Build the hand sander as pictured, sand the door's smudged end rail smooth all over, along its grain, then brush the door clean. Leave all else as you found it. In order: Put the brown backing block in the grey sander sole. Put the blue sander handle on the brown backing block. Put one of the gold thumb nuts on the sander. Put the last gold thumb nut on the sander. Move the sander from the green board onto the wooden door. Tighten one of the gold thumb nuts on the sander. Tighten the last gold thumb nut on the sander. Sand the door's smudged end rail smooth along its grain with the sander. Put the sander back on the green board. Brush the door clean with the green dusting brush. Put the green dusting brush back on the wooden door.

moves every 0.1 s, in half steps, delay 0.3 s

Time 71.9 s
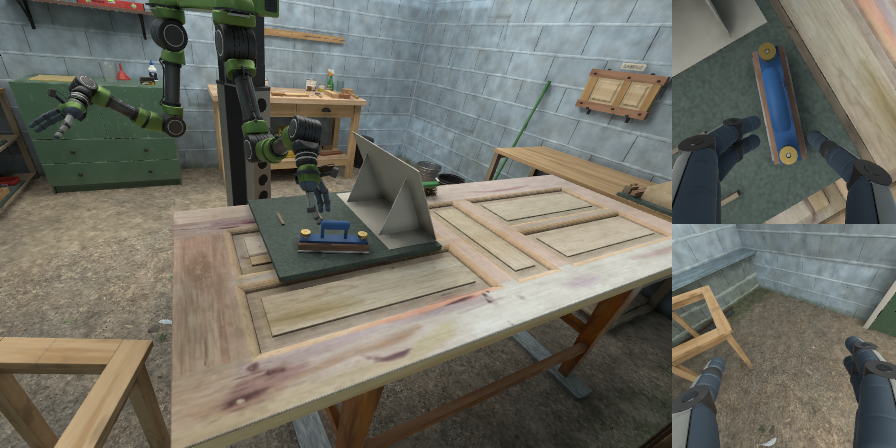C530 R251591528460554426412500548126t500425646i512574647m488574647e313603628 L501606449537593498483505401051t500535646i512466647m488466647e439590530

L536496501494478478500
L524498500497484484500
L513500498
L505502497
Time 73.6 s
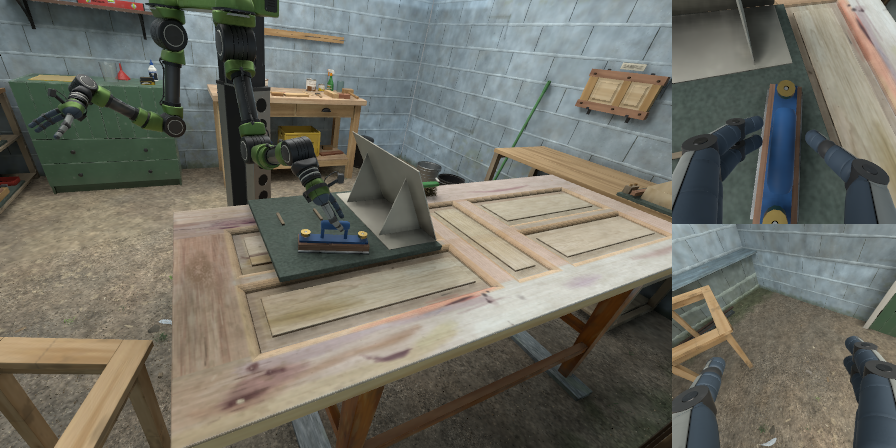C530 R251591528460554426412500548126t500425646i512574647m488574647e313603628 L513613450557582506510500400044t500532646i512470647m488470647e435592533

L501504497t500492499i500506499m500506499
Lt500497502i500505501m500505501
Lt500491501i500510501m500510501
Li500507501m500507501
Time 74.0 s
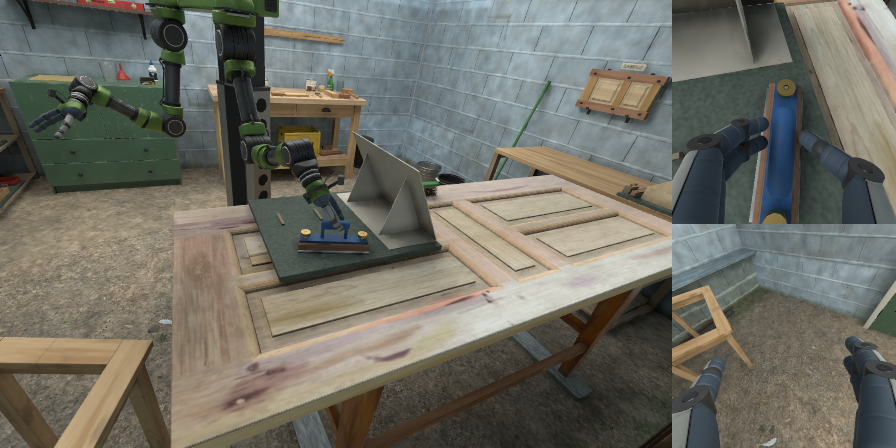C530 R251591528460554426412500548126t500425646i512574647m488574647e313603628 L513614450557582506510500400033t500525644i512475646m488475646e435593533

Lt500490496i500507497m500508497
Lt500480490i500513494m500516493
Lt500473485i500519491m500522489
Lm500523490
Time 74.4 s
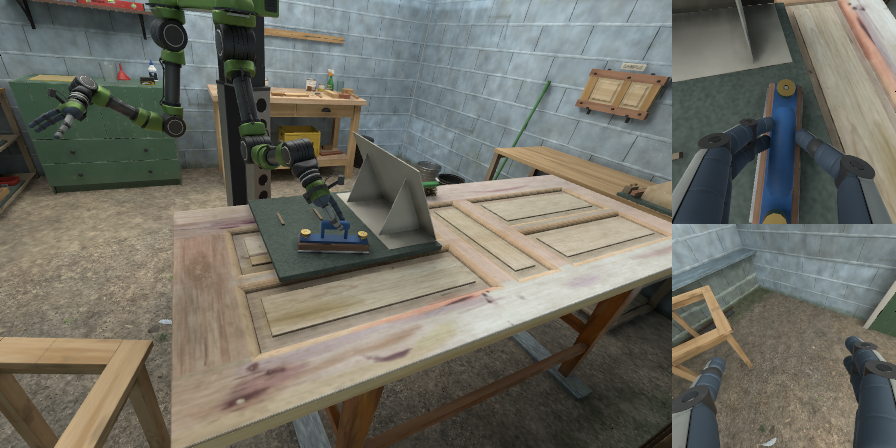C530 R251591528460554426412500548126t500425646i512574647m488574647e313603628 L513614450557582506510500400022t500520646i512482647m488480648e435593533

Lt500474487i500521491m500525489
hold
hold
hold
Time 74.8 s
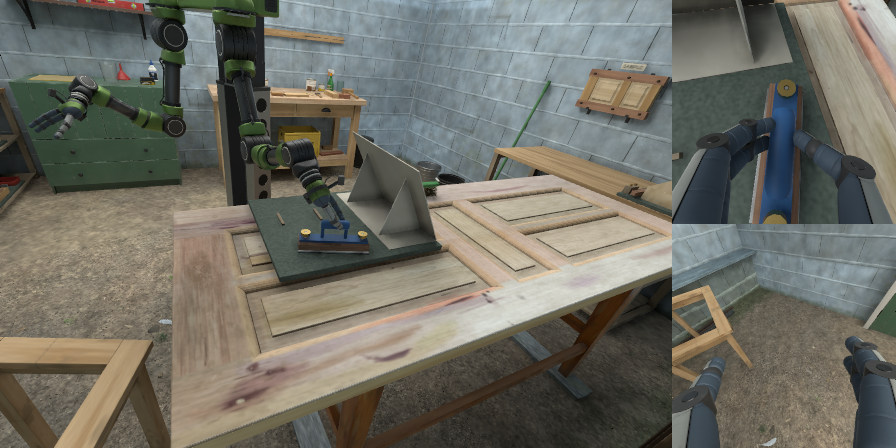C530 R251591528460554426412500548126t500425646i512574647m488574647e313603628 L513614450557582506510500400019t500517644i512483645m488480646e435593533

Lt500477489i500519493m500524490
L500502496t500482493i500514495m500519493
Lt500483493
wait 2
L500488496
L499472494502500499500
L497456493504500498500
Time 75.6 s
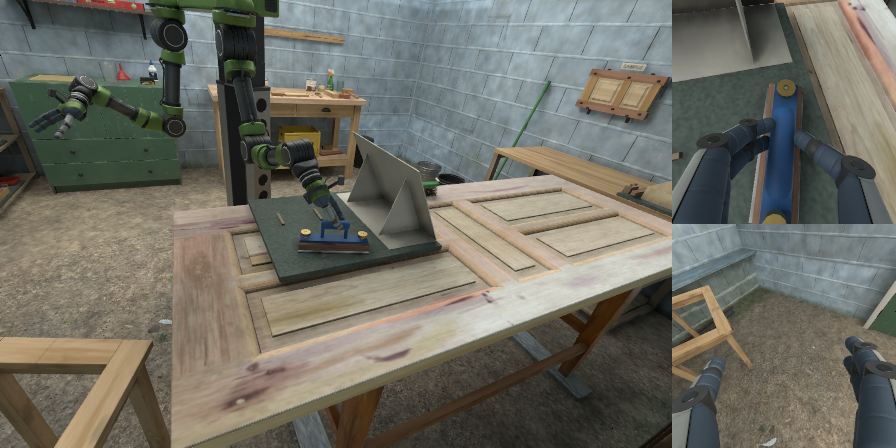C530 R251591528460554426412500548126t500425646i512574647m488574647e313603628 L513614450557582506510500400019t500518644i512483645m488480646e435592533

L490446494504498498500t500481492i500514495m500520492
L468446498504498498500t500478490i500516494m500523490
L445454500502500499500t500475488i500518493m500525489
L421462502502502499500t500474487i500519492m500526488
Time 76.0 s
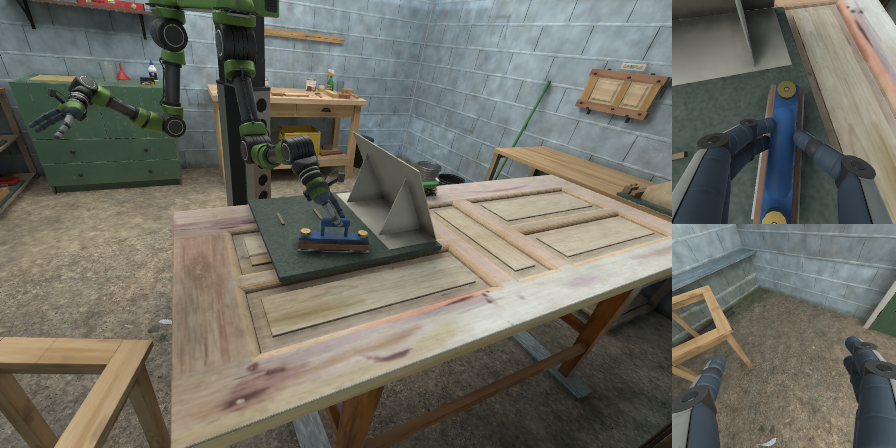C530 R251591528460554426412500548126t500425646i512574647m488574647e313603628 L513611450557582507510501400019t500518644i512484645m488480647e435592532

L404468503
L390470506502504499500
L377470507500506500500
L366470511501506502500
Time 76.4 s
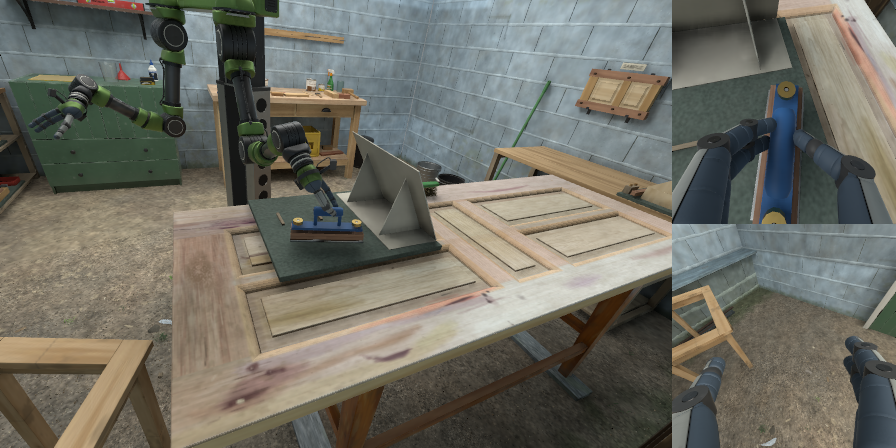C530 R251591528460554426412500548126t500425646i512574647m488574647e313603628 L505602450558581507510502400019t500518644i512484645m488480647e433592531

L358468512501508502500
L354466514501510502500
L354466514501512502500
L355468516503512501500
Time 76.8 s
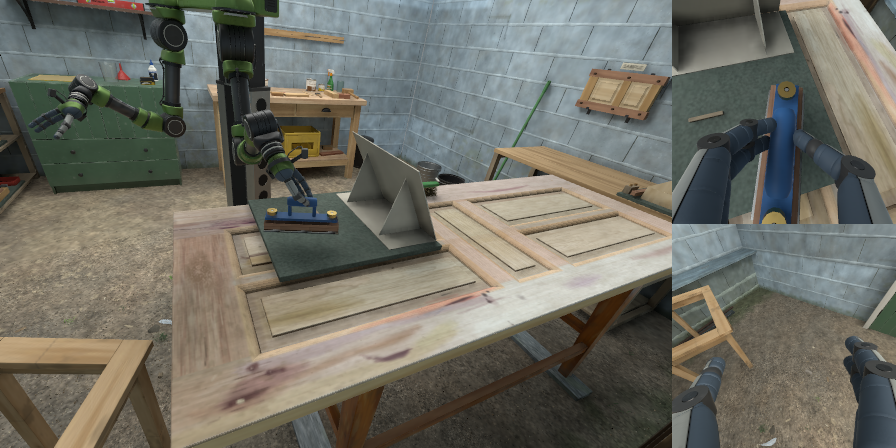C530 R251591528460554426412500548126t500425646i512574647m488574647e313603628 L484597451559581506507502400018t500518644i512484645m488480647e424595534

L354468519503514501500
L353468521500514500500
L353468521500516500500
L354468523501518502500
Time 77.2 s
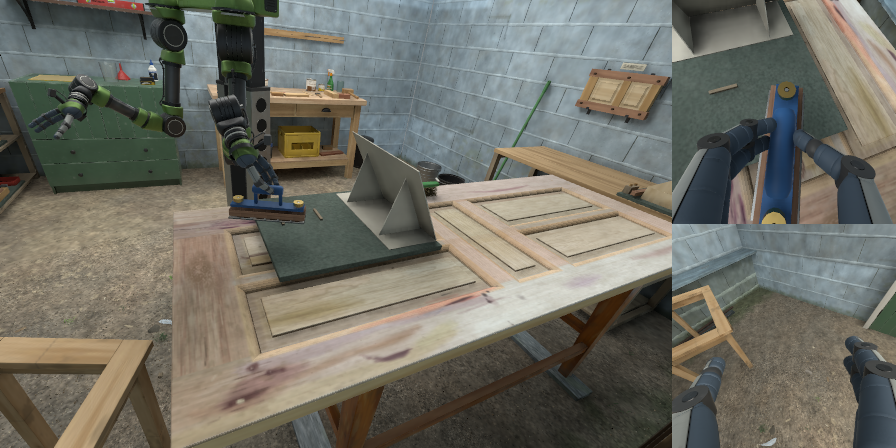C530 R251591528460554426412500548126t500425646i512574647m488574647e313603628 L459591454559581502500502400018t500518644i512484645m488480647e416598538

L356468524501520502500
L361470524501520502500
L370472524501520502500
L381476521503520501500
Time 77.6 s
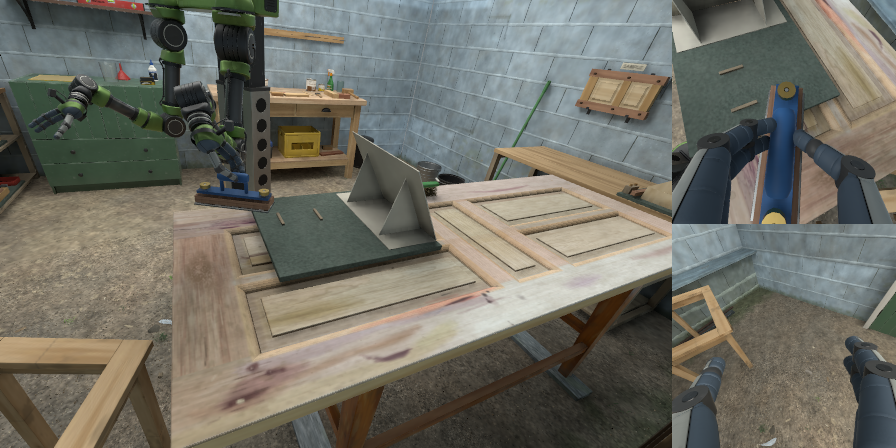C530 R251591528460554426412500548126t500425646i512574647m488574647e313603628 L434585458559580496490502400018t500517644i512484645m488480647e408599540

L394478519503518501500
L410482516501516502500
L423486515501514502500
L441488510501510502500
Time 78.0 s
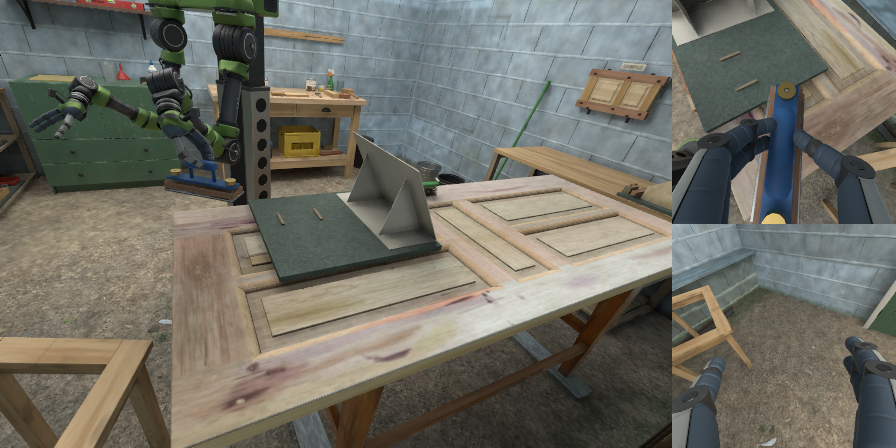C530 R251591528460554426412500548126t500425646i512574647m488574647e313603628 L411580462558581489478502402018t500517644i512484645m488480647e401598540

L455490508500508500500t500475488i500518493m500527487
L473494504
hold
hold
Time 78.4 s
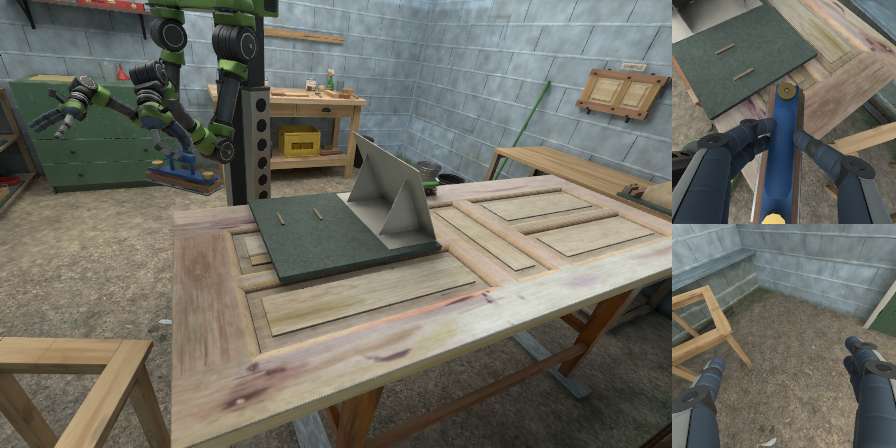C530 R251591528460554426412500548126t500425646i512574647m488574647e313603628 L396577465557581484470503405018t500517644i512484645m488480647e396597540

L498500496501500502500
hold
hold
hold
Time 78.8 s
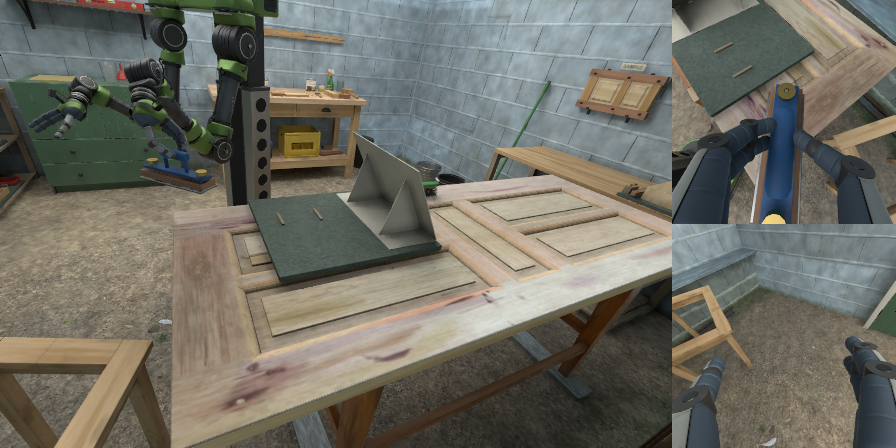C530 R251591528460554426412500548126t500425646i512574647m488574647e313603628 L393577466557581483468502405018t500518644i512484645m488480646e394597540

B500500506
B499500517
B498501531
L503500496 B497501544
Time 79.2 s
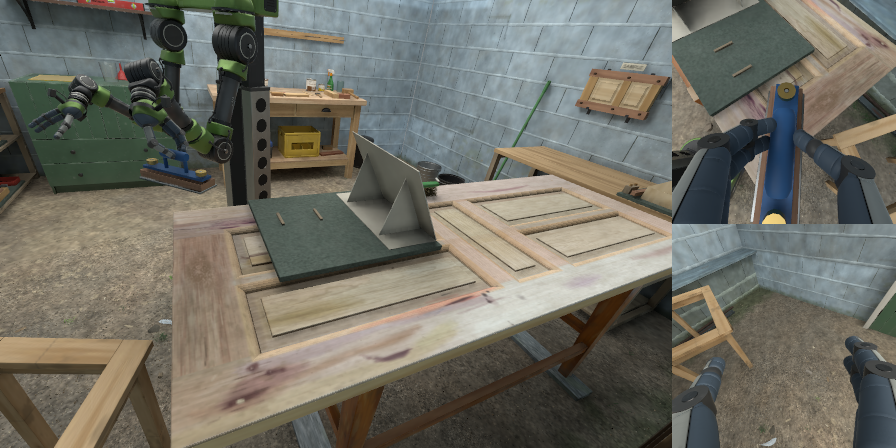C530 R251591528460554426412500548126t500425646i512574647m488574647e313603628 L393577466556581483468502405018t500518644i512484645m488480646e394597540

B497501554
B497500562
B498499568
B497499573
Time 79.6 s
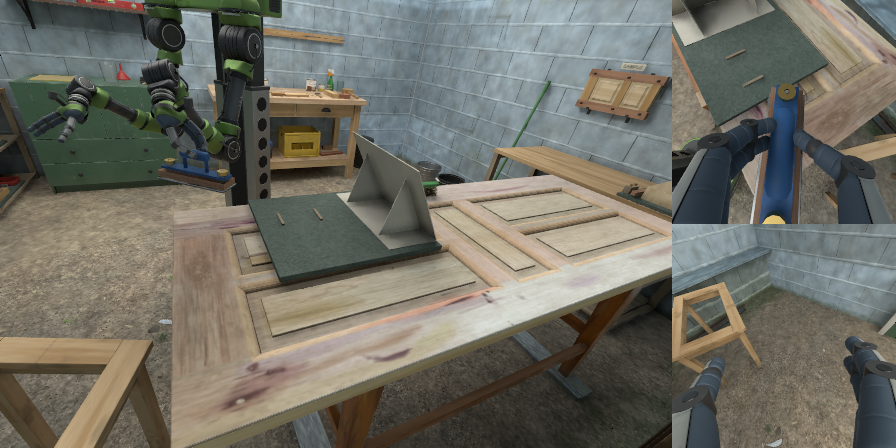C530 R263591516468554422407500538126t500425646i512574647m488574647e314603623 L410576469558581489478502402018t500518644i512484645m488480646e402597542

B496500575
B495501574
B496501571
B496501566
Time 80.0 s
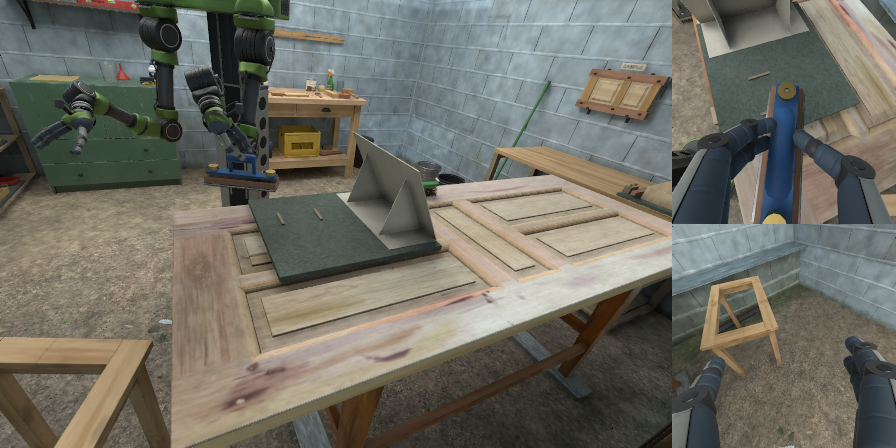C530 R288592493485555418402500518126t500425646i512574647m488574647e315603611 L442578478559581502499503400018t500518644i512484645m488480646e418597549

B497501558
B498501547
B499501535
B499501523
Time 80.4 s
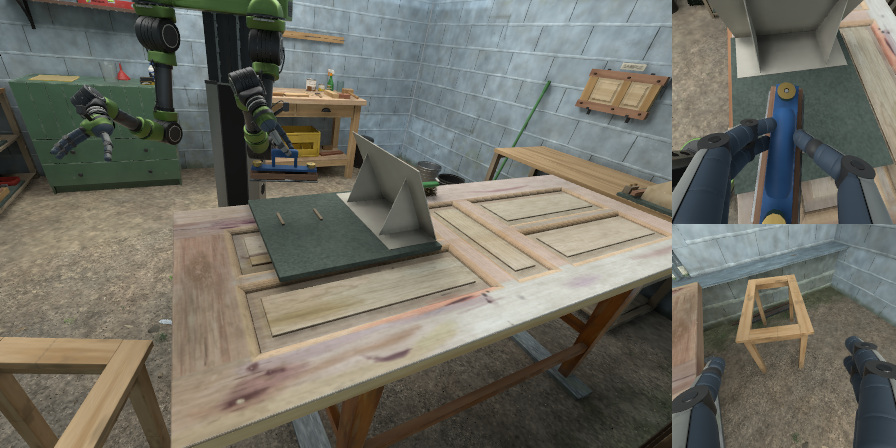C530 R317592480502555416400500497126t500425646i512574647m488574647e320603599 L471577497557581514520503402018t500518644i512484645m488480646e433597561

hold
Lm500528486
hold
hold
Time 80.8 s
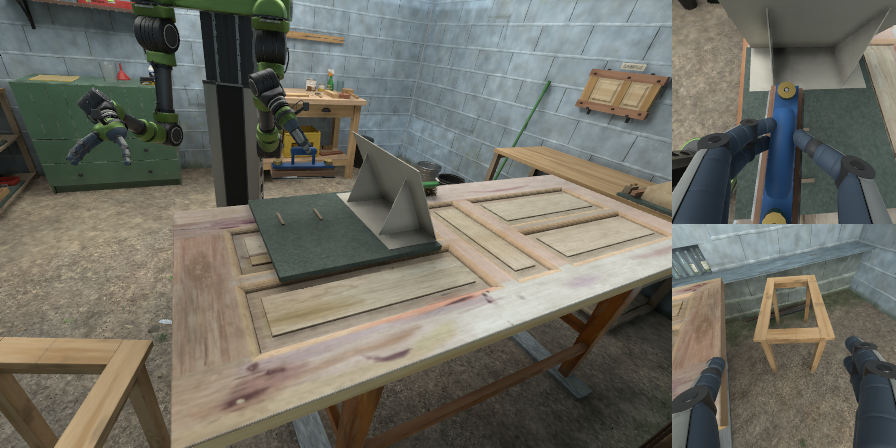C530 R332592475510555417401500488126t500425646i512574647m488574647e323603593 L483577506555581519529503404018t500518644i512484645m488480646e440597568

hold
hold
hold
R514498502507498501500t500508500i500492500m500492500 L490498498500508500500
